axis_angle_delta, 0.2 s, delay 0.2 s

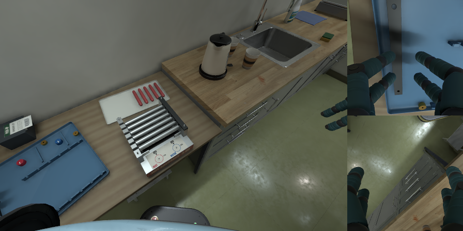R 327 -387 1071, 0 0 -100, 21 98 0, 112, tips 19 -66 131, 19 66 131, -19 66 131, -19 -66 131. L 131 609 788, 4 -12 -99, 78 -62 11, 27, tips 19 22 131, 19 -21 131, -19 -22 131, -19 22 131. Base. Camera 124 7 1344, 59 5 -81, 8 -100 0

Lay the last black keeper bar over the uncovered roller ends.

right position: 0.0 0.0 0.0; ring: 0.0 0.0 0.0
left position: -0.2 0.1 -1.3; gripper: 2.7; thumb: 0.0 0.0 0.0; index: 0.0 0.0 0.0; middle: 0.0 0.1 0.0; ring: 0.0 -0.1 0.0
base: 0.0 0.0 0.0
